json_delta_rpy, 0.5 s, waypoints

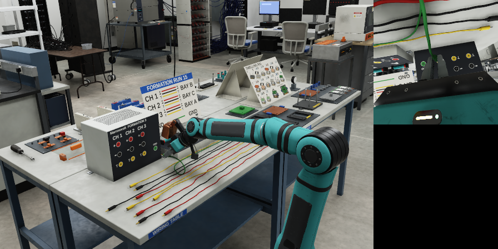R 634 -105 97, 74 3 -67, -2 100 1, 11. Camera -305 1071 795, 54 -77 -35, -83 -56 -5

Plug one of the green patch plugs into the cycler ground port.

{"arm": {"position": {"x": 66.3, "y": -52.8, "z": -17.3}, "rotation": {"roll": -0.5, "pitch": -0.3, "yaw": -7.9}, "grip": 0.00}}
